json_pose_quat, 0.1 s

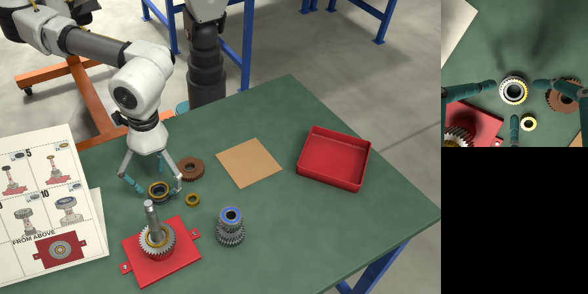R 588 -403 51, 0 0 -100, 1 100 0, 68, tips 0 -40 199, 35 20 199, -35 20 199. Base. Camera 1122 -508 765, -59 30 -75, 46 89 -1
{"arm": {"position": [0.588, -0.403, 0.051], "rotation": [0.001, 0.007, 1.000, -0.001], "gripper": 0.068, "thumb": [0.000, -0.040, 0.199], "index": [0.035, 0.020, 0.199], "middle": [-0.035, 0.020, 0.199]}, "base": [0.000, 0.000, 0.000]}

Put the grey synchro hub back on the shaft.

{"arm": {"position": [0.588, -0.403, 0.046], "gripper": 0.069, "thumb": [0.000, -0.041, 0.199], "middle": [-0.035, 0.021, 0.199]}}
